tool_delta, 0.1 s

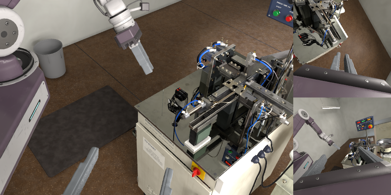R -26 398 257, 23 14 96, 96 11 -25, 110. L 6 579 740, 47 82 -32, -12 -30 -95, 15. Camera 1678, 0 69 72, 100 0 0

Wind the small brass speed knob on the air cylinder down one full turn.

R500500500500500500500 L511494535511483493500
